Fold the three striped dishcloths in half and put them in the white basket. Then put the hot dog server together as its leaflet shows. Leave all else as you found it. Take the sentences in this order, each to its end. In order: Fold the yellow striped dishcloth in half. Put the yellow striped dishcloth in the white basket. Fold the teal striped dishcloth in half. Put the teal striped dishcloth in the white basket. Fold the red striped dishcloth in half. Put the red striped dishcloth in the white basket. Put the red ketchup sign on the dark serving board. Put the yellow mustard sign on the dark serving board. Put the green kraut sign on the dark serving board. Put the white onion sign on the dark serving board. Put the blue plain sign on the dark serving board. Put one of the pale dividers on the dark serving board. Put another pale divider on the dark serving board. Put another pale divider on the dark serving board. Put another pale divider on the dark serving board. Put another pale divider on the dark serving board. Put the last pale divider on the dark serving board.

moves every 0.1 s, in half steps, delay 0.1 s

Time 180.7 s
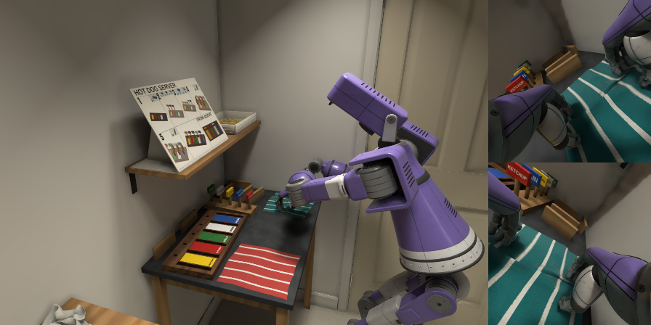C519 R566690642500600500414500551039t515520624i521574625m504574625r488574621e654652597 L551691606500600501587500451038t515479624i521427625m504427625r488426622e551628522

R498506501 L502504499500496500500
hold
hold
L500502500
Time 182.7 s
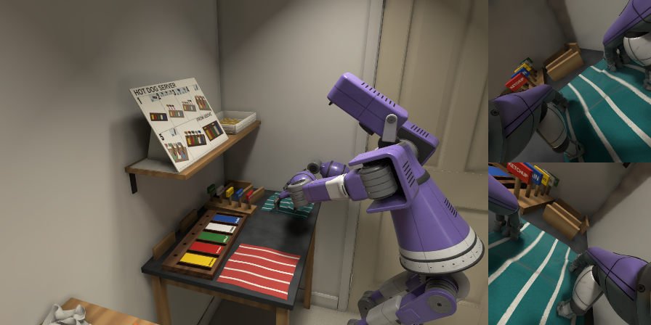C519 R566692643500600500414500550071t515507624i521592625m504593625r487588622e653652597 L551692606500600501588500453091t515506623i521397624m505401624r488406622e552629522

R504510498t500493500m500503500r500499500 Lt500507498i500507501
R504510498t500508500i500495500m500497500r500497500 Lt500493502i500508502m500495500
Rt500521500i500490500m500493501 Lt500488503i500505501m499499501
Rt501528499i500486500m500490501 L498506501m499501501
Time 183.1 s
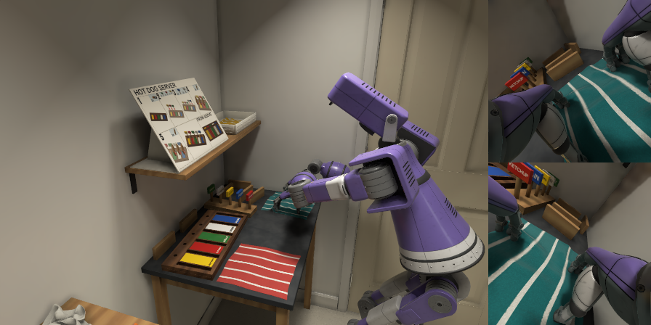C519 R566692642500600500414500550072t515504624i521587625m504594625r487586622e653652597 L552692606500600501588501453094t515509623i521403625m505396624r488405622e552629522

Rt501525498 L498508501t500489502i500506501m499503501r500503500
Rt501517498m500493500r500497500 Lt501482502i500509501m500508501
Ri500496500m500492500r500493500 Lt501475502i500513501m500510502
Rt500501500i500496500m500492500r500491500
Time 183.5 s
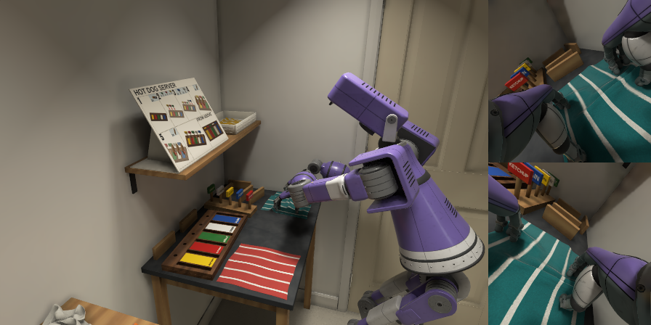C519 R566692643499600501414499550041t516526623i521577625m504587625r487582622e653652597 L551692606500600501588501453080t514500625i521409626m504399625r488408622e552629522

Rt499498501r500493500 Lt501483501m500507501r500502500
R502512499t499497501i500498500m500494500r500495500 L496510497t501491500i500502500r500503500
Rt499497501r500497500 Lt501495500i500499500m500504500
Rt499497501r500497500 Lt501497500r500502500
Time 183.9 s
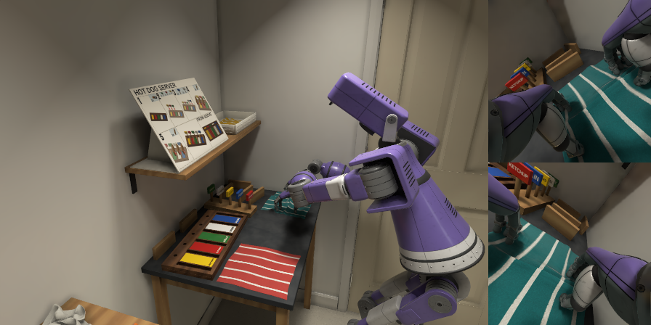C519 R566692643499600501414499550039t516525624i521576625m504583625r487574622e653652597 L552692606500600501588501452071t515495625i521415626m504402625r488411622e552629522

Rt499497501m500496500 Lt501499500i500498500r500502500
hold
Rr500499500 Lt500500499i500497499
R504510498t500501500i500496500m500495500 L499506498t501495500i500499500m500504500
R504506498498500496500t500508498i500492499m500493499 L499502498t501487500i500504500m500507500r500502500
R504500498t501514497i500489498m500491499r500499500 L497494499t501479499i500510500m500510500
R500492500498500496500t501511497r500498500 L495488498498500501500t501481498i499510499m500509500r500503500
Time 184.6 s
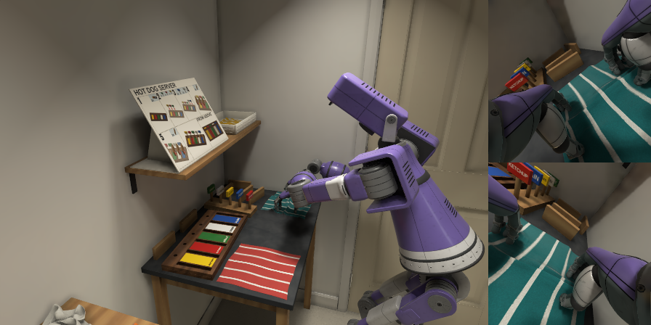C519 R566692642500600500414500550030t516530623i521572625m504577625r488572622e653652597 L551692606500600501588500453063t515489625i521416626m504407625r488413622e552629522

R496488502t499488502i500504501m500497501r500502500 L493486499498500501500t501483497i500512499m500511500r500507500
R493490504 L492490502t501487497i500512498m500512499r500511500
Lt499505501i500501500m500502500r500501500
L498498501i500498501m500502501r500503499
